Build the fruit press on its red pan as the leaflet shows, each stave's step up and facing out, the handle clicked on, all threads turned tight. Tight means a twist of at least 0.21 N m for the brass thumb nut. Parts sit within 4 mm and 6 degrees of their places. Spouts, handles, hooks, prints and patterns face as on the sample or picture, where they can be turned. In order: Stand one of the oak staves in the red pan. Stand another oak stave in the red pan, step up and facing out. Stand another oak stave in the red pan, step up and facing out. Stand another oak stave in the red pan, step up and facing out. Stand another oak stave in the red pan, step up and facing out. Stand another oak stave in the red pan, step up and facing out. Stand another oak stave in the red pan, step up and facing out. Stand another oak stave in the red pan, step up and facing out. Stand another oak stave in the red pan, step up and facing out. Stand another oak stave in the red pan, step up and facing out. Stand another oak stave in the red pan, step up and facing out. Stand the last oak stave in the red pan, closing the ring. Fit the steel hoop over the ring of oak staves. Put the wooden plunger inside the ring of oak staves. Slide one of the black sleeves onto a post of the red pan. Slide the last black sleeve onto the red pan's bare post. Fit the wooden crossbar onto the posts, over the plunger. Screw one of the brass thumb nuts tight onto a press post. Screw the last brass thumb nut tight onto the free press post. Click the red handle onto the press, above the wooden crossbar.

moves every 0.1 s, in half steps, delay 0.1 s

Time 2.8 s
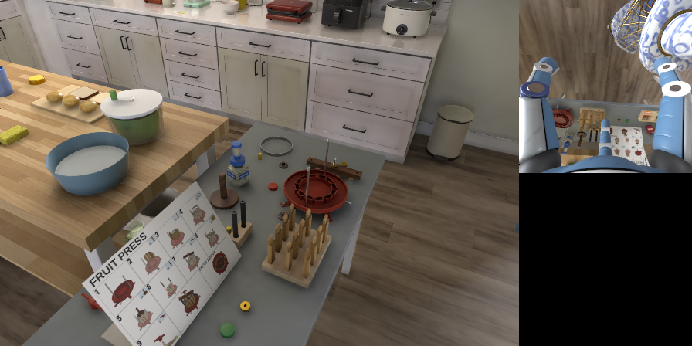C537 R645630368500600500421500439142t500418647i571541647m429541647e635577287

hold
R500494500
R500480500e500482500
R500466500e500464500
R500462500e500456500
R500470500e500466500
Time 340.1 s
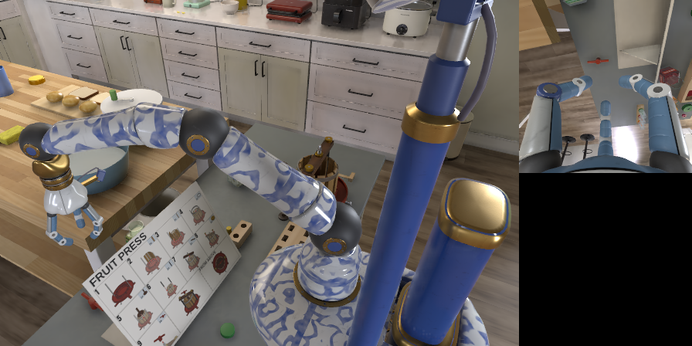C537 R392664403501600500540499408045t500469647i527516647m474515647e473591397

R482628501
R488630501
R490628501
R492620502
R492606500
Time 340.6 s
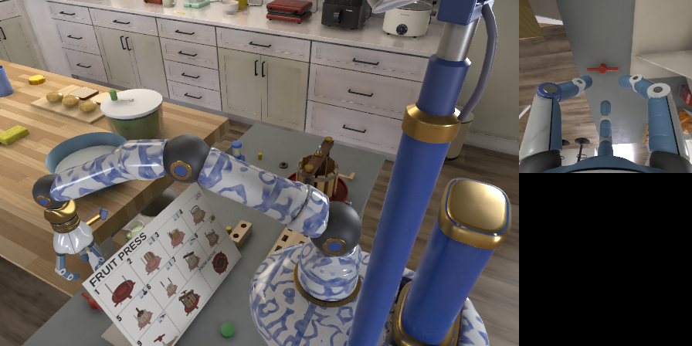C537 R387697403500600500543500410045t500469647i527516647m474515647e464606399

R496578500
R498550500e488528493
R500524500
hold
R500500502
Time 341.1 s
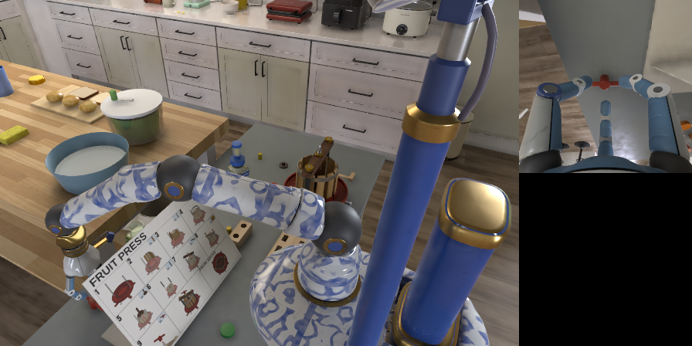C537 R386715403500600500543500410045t500469647i527516647m474515647e460617398

hold
hold
R500500500
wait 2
R494514492
R487532485500498500500
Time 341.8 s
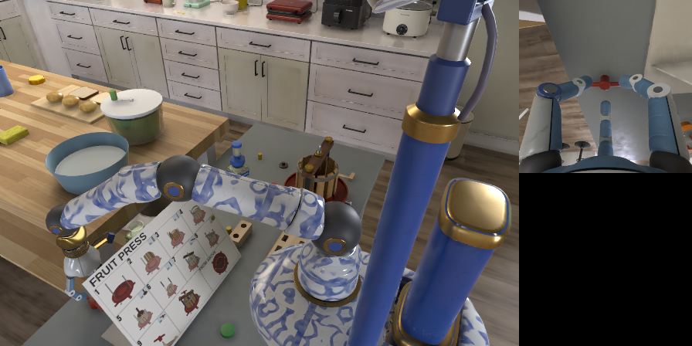C537 R386715403500600500543500410045t500469647i527516647m474515647e460617398

R487542485500496500500
R491542489
R496538494
R498532498
R500518500
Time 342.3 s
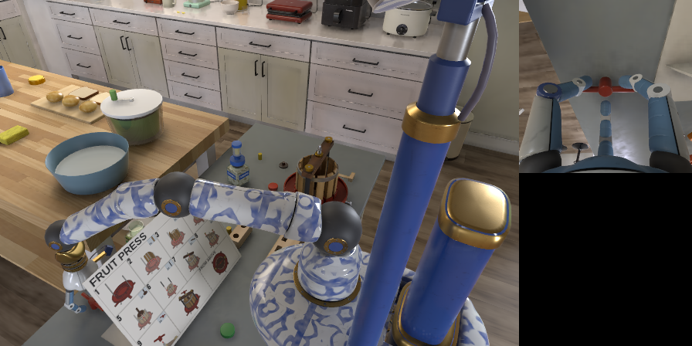C537 R384726400500600500545500411045t500469647i527516647m474515647e457626397

hold
hold
Rt500503500i498498500m502498500
Rt500505500i496497500m504497500
Ri496497500m504497500
R500500500t500505500i495498500m505497500
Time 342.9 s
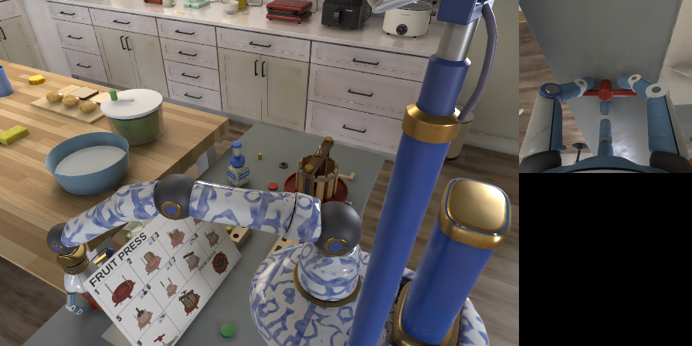C537 R384727400500600500545500411039t500473647i524514647m476514647e457628397

Rt500505500i495498500m505498500
Rt500505500i495498500m505498500
Rt500505500i496497500m505497500
Rt500505500i496497500m505497500
Rt500505500i495497500m505497500
